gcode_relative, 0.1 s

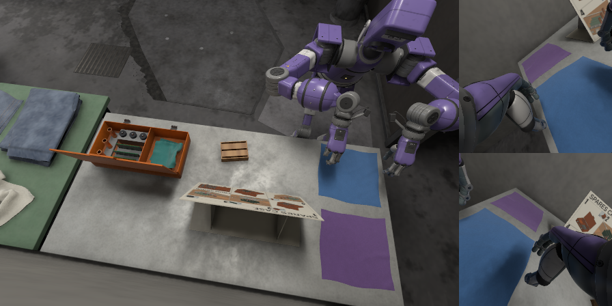R 575 -112 99, 0 0 -100, 100 0 0, 49, tips 15 15 124, 24 79 125, 7 79 126, -10 41 66. L 575 106 98, -1 0 -100, -100 1 1, 48, tips 15 -16 125, 24 -78 125, 6 -79 125, -10 -40 66. Base. Camera 1091 -425 955, -45 -9 -89, -20 98 1

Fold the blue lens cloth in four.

T1 G91 G1 X7.2 Y2.3 Z-13.8 A0.0 B0.0 C0.0 S49.6
T2 G91 G1 X7.3 Y-1.5 Z-14.2 A0.0 B0.0 C0.0 S49.6
